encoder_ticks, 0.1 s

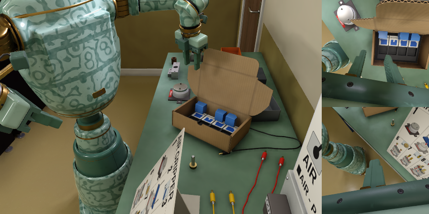R joints 67 60 -36 96 -110 122 -94, 452 -286 333, 0 62 -79, 100 1 0, 0. L joints 91 48 -80 111 -141 136 93, 423 242 247, -6 14 -99, 99 -15 -8, 40. Torso joints 391. Base. Camera 906 -416 642, -58 57 -58, 74 67 -7
2806,2728,1634,3142,793,3437,976,0,3088,2594,1138,3315,445,3591,3112,40,391,0,0,2048

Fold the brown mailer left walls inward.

2806,2727,1634,3142,793,3437,976,0,2997,2557,1212,3354,450,3535,3271,40,391,0,0,2048
